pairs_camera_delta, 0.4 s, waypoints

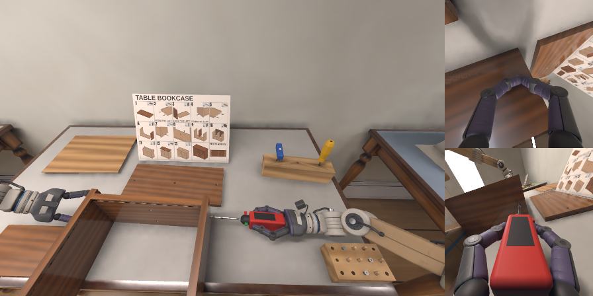R 105 229 550, -100 -1 8, 7 -43 90, 34, tips 0 -24 145, 0 27 146. L -411 203 572, 72 34 60, 7 -90 43, 0, tips 0 11 141, 0 -2 143. Base. Head 0 44. Camera 620, 0 -72 -70

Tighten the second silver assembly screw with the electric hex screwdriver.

R: position x=-8 y=-1 z=-2 rotation rx=-1.1 ry=-0.2 rz=+0.2 grip=-15 thumb thumb_x=+0 thumb_y=+39 thumb_z=-22 index index_x=+0 index_y=-56 index_z=-38 | L: position x=+3 y=-1 z=+0 rotation rx=+0.1 ry=+0.4 rz=+0.0 thumb thumb_x=+0 thumb_y=-1 thumb_z=-1 index index_x=+0 index_y=+4 index_z=-3 | base forward=+0 left=+0 turn_left=+0.0
